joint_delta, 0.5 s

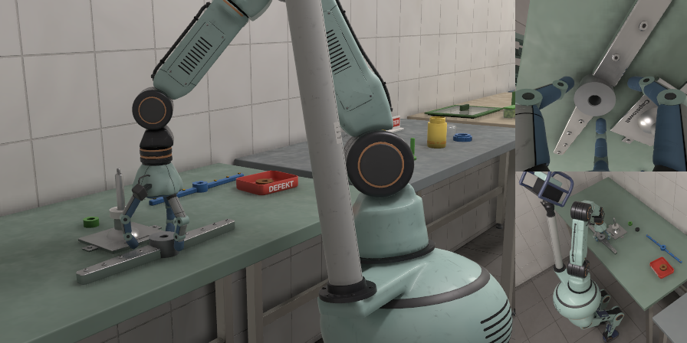R joints -40 10 122 -11 40 47, 283 250 28, 1 0 -100, 100 1 1, 85, tips 0 -51 147, 44 25 147, -44 25 146. Torso joints 190. Base. Camera -616 960 415, 65 -72 -22, -74 -67 -2

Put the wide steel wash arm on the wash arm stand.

R501505502499492501490t500505500i496498500m505498500 B500500500
